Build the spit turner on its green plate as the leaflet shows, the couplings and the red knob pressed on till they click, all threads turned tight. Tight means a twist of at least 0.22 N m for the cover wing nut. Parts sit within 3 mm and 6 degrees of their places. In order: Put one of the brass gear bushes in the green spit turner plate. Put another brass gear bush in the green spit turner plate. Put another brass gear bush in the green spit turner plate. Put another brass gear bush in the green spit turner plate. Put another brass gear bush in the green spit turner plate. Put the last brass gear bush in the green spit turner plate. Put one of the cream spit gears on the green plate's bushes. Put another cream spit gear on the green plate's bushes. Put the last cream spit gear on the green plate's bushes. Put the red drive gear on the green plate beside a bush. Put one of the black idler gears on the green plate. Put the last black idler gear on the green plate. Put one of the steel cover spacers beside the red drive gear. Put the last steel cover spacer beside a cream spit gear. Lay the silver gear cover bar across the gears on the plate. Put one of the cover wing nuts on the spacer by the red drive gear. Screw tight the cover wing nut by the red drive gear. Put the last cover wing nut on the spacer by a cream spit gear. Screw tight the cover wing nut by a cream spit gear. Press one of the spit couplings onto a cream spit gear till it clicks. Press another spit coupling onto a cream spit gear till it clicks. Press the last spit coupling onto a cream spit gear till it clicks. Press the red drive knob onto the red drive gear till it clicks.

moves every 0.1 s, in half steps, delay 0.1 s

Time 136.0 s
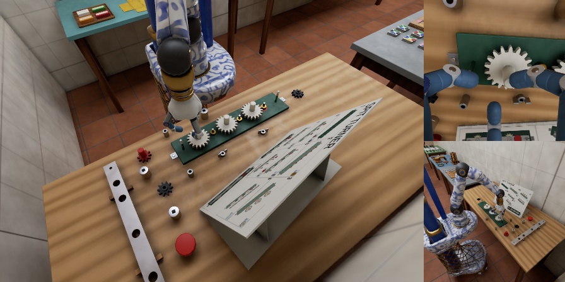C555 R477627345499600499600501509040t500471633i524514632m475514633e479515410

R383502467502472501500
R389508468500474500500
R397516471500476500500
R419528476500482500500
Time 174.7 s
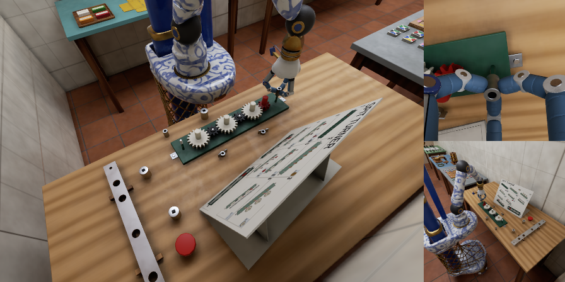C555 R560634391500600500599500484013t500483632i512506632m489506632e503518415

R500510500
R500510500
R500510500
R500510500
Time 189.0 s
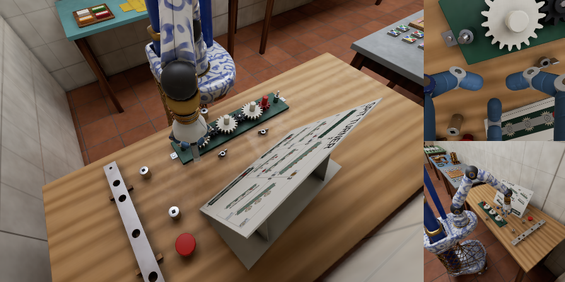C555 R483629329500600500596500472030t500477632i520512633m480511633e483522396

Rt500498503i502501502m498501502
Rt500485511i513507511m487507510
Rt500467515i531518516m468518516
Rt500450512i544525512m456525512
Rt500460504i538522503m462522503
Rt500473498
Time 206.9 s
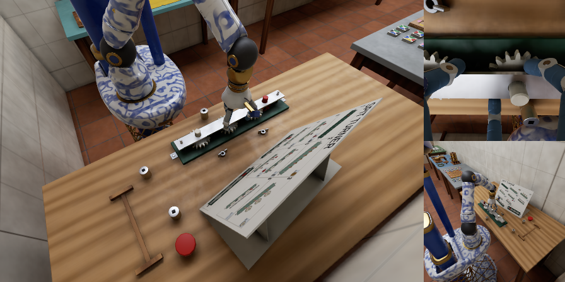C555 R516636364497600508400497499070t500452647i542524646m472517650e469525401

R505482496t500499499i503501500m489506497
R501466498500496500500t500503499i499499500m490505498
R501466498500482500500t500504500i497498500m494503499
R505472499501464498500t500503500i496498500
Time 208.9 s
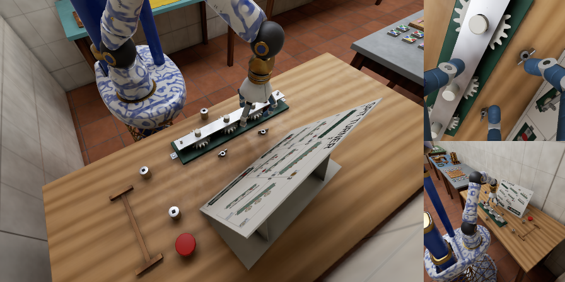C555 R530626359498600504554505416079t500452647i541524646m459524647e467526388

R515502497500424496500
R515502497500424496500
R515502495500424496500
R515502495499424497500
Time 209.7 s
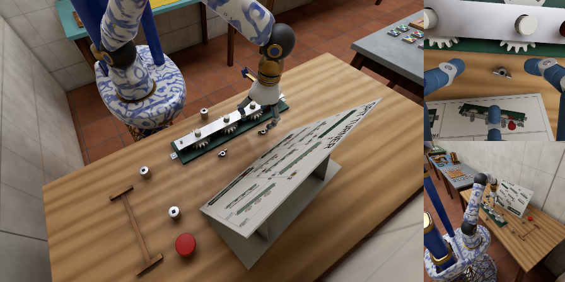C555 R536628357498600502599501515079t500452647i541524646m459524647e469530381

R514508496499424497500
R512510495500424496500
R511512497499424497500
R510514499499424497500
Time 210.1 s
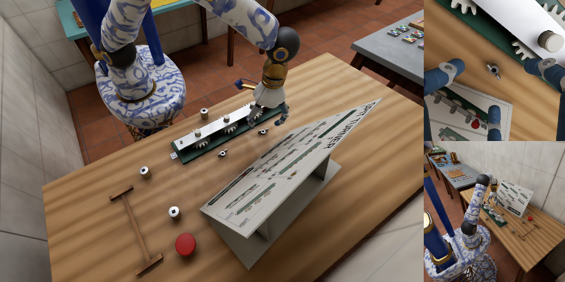C555 R539630356499600502575500566079t500452647i541524646m459524647e470532377

R508514498499424497500
R506516497499426497500
R505518499499428497500
R504516500498432499500
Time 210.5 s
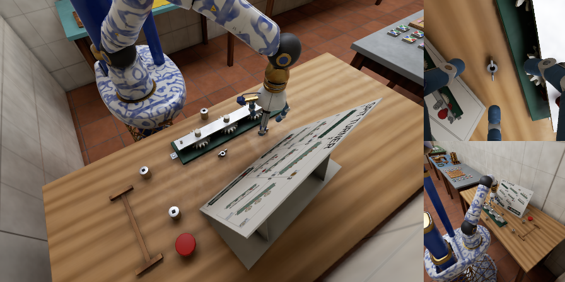C555 R541633355499600501527499596079t500452647i541524646m459524647e471535372

R503514499498444499500
R503514499498456499500
R500512500500470500500
R499510502500482500500
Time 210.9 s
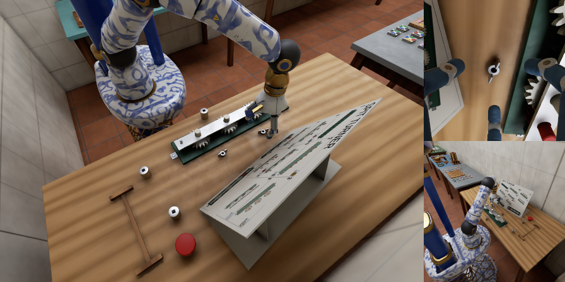C555 R542637355500600500483500599079t500452647i541524646m459524647e471538369

hold
hold
hold
R499504497t500505500i496498500m504498500
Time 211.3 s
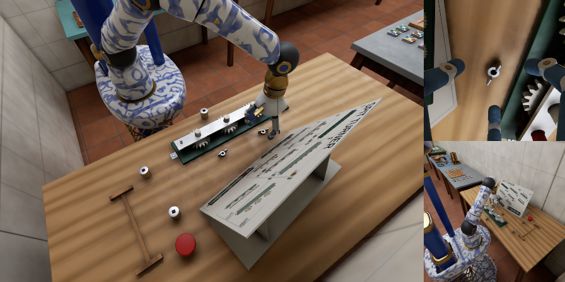C555 R542638355500600500476500597079t500452647i541524646m459524647e471538368

R499506497
R499506497t500505500i496498500m504498500
R498506499t500505500i496498500m504497500
R498506499t500505500i496497500m504497500
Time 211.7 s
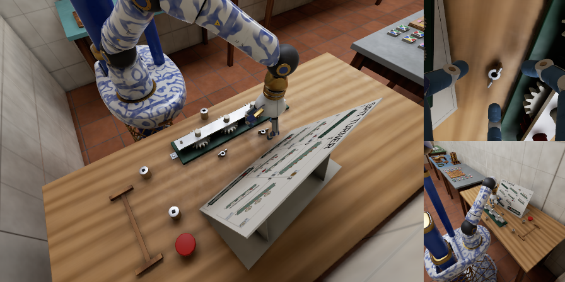C555 R542639355500600500476500597070t500457647i538522646m462522647e471539368

R500506500t500505500i496498500m504497500
R500506500t500505500i496498500m505498500
R500506500t500505500i496498500m505498500
R500506500t500505500i496498500m505498500
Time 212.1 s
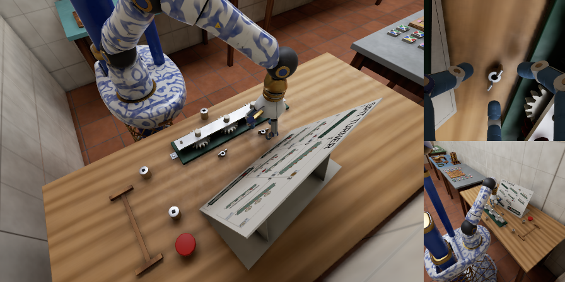C555 R542641354500600500476500597059t500464647i533519646m467519647e472539368

R499506502t500505500i496498500m505497500
R499506502t500505500i496498500m505497500
R500506500t500505500i496498500m505497500
R500506500t500505500i496497500m505497500
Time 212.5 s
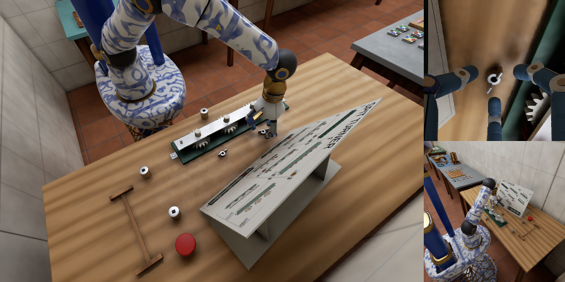C555 R542642355499600500476500597047t500470647i529517646m473516647e472540367

R500506500t500505500i496497500m505497500
R500506500t500505500i496498500m505497500
R500506500t500505500i496498500m505497500
R500506500t500505500i496498500m505497500
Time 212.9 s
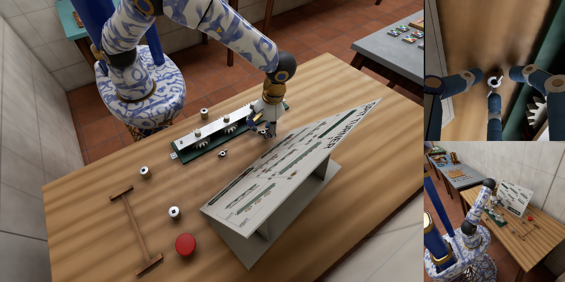C555 R542644354500600500476500597035t500476647i524514646m479512647e473540367

R500506500t500505500i496498500m505497500
R500506500t500505500i496498500m505497500
R500506500t500505500i496498500m505497500
Rt500505500i496497500m505497499
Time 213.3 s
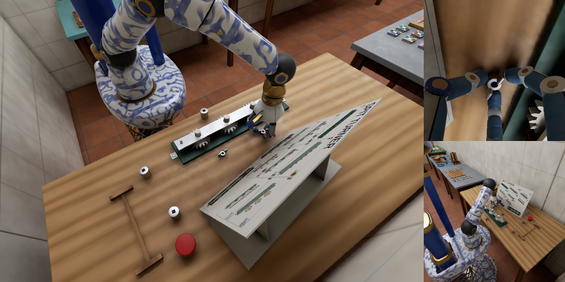C555 R542645354500600500476500597023t500483647i520512646m484509647e473541367

Rt500505500i496497500m505497500
Rt500499500i496497500m501499500
Rt500499500i496497500
Ri495497500
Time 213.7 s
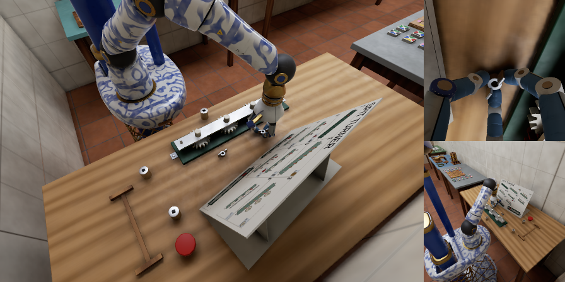C555 R542645355500600500476500597018t500484647i516510647m487508647e473541367

R498500499i495497499
R500488500500502500500i495497499
R500474500500506500500t500501499i495496499
R501456503500522500500t500505498i497497498m504497498
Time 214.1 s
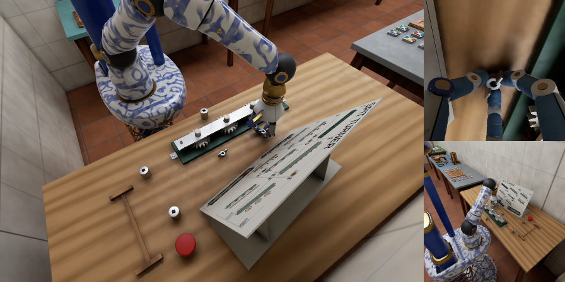C555 R542643354500600500477500597016t500483648i513508647m487508647e473541367

R503444506500538500500t500508497i494495496m509495496
R505436515500554500500t500509496i492495495m510494495
R509434524500566500500m509495495
R517440538502572501500
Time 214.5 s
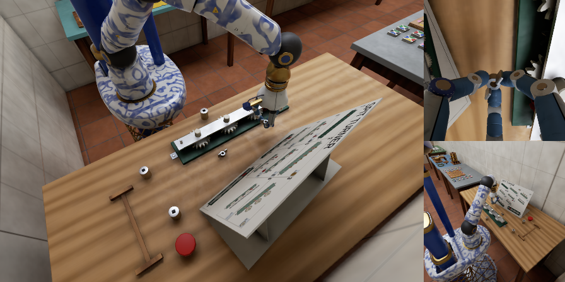C555 R543631357500600500509500600013t500484647i512508647m488507647e471536371

R523450548502576501500
R526464554500578500500i492494495
R529478563500578500500
R531490566502578501500
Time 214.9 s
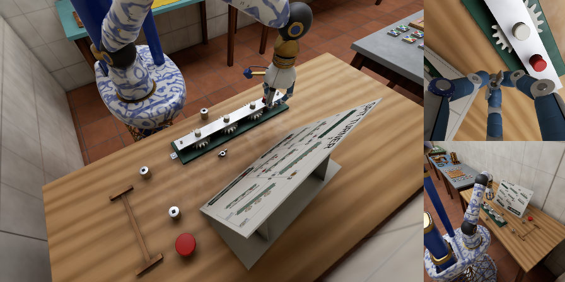C555 R548621367500600500562500579013t500484647i512508647m488507646e472532380

R530498568502576501500
R530502568500574500500
R529506565500568500500
R525512556500556500500
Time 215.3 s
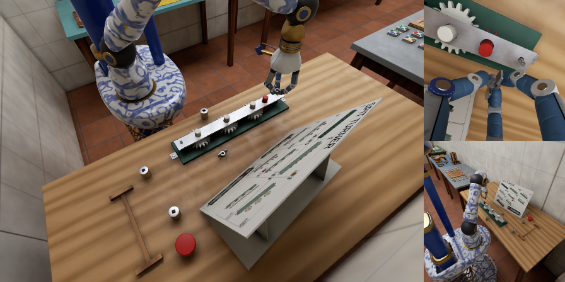C555 R555621382500600500594500534013t500484647i512508646m488507646e477534389

R520516546500546500500
R513520530500532500500
R506520513501518498500m507494496
R502514504501508498500
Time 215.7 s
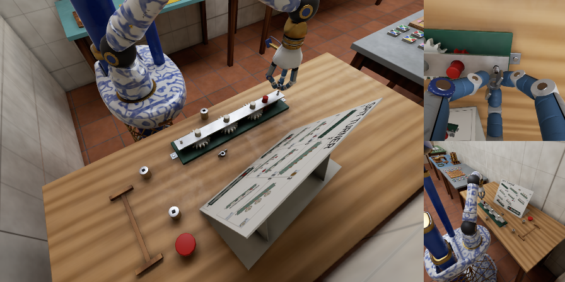C555 R559625391500600500600500504013t500484647i512508646m488507646e482537395

hold
hold
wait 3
R501502498499500502500
R504504498
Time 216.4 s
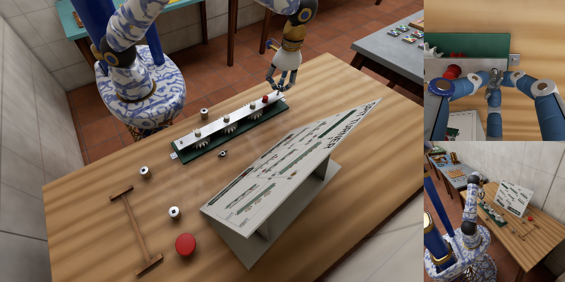C555 R559626391500600500600500502013t500484647i512508646m488507646e482537396

R504506498
R501508498
R498510499
R498510499
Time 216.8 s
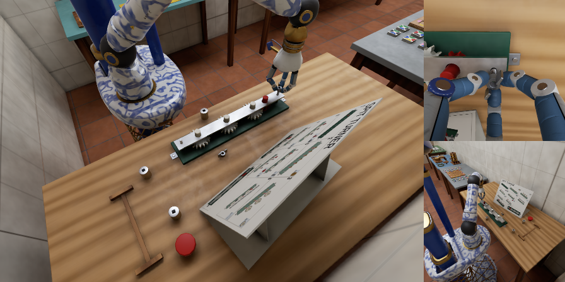C555 R560627390500600499600500502013t500484647i512508646m488507646e484538396

R500510500
R500510500
R500508500
R500508500
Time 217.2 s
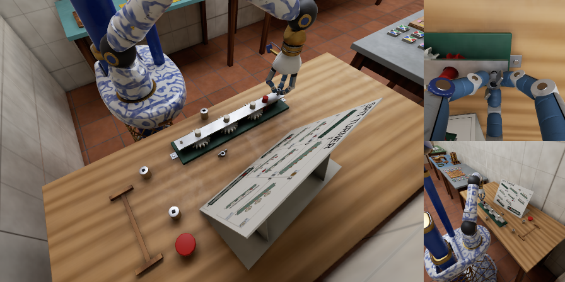C555 R560630390499600499600501502013t500484647i512508646m488507646e484539395

R500508500
R500508500500502500500
R498504499500516500500
R498500499500530500500
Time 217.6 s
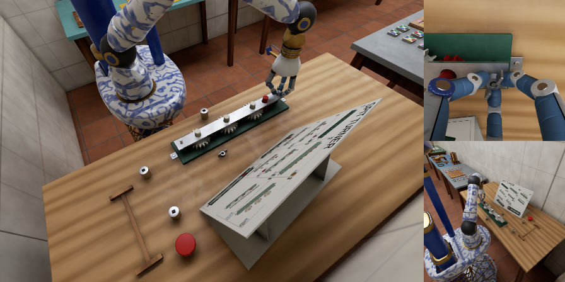C555 R560632390499600499600501501013t500484647i512508646m488507646e485540395

R500500500500536500500
R500500500500538500500
R498500499500538500500
R498500499500534500500
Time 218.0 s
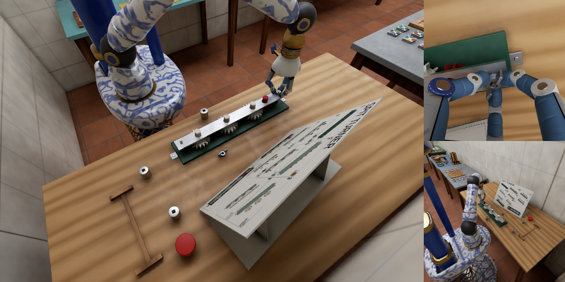C555 R560632390499600500597501476013t500485647i513507646m489508646e485540397

R500500500500522500500
hold
Rt500506498i492496497m505493497
hold
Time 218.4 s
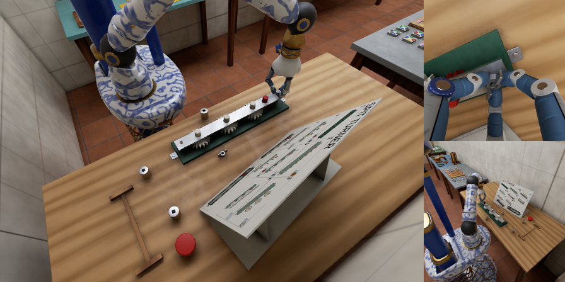C555 R560632390499600500592500460013t500484647i513507646m489508646e485539398

Rt500505498i494497498m503495498
R497498501t500502499i498499499m502499499
R496498502501500498500t500500499i501500500m500501500
Rt500499500m499501500
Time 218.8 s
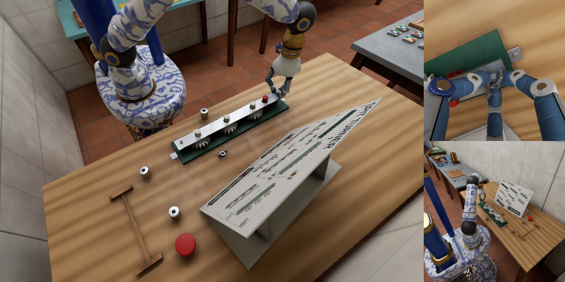C555 R560632390499600500592500461014t500484647i513508647m488508647e485539398

Rt500498499i502500499m499500499
Rt500497500i503500499m498500499
Rt500494500i506502499m494502499
Rt500489501i512506500m487505500
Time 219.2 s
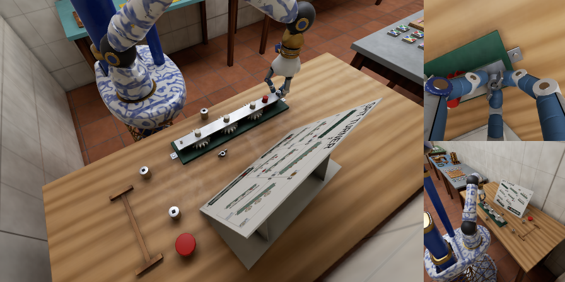C555 R559632390500600500592500461018t500482646i514509646m487510647e484539398

R498498499t500487500i516508499m482508499
R498492499t500491500i510506500m489505500
R501486498i504503500m496502500
R509488501i500500501
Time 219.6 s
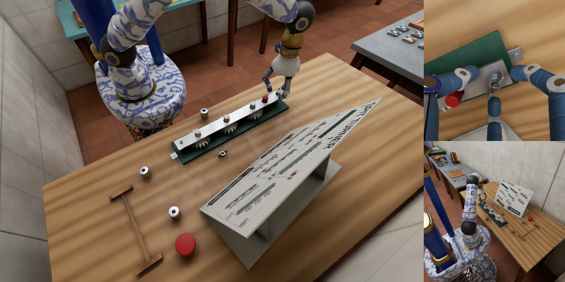C555 R559631390500600500592500461048t500469647i528516646m472516646e484538398

R518496501
R524500502
R529500505
R529500505
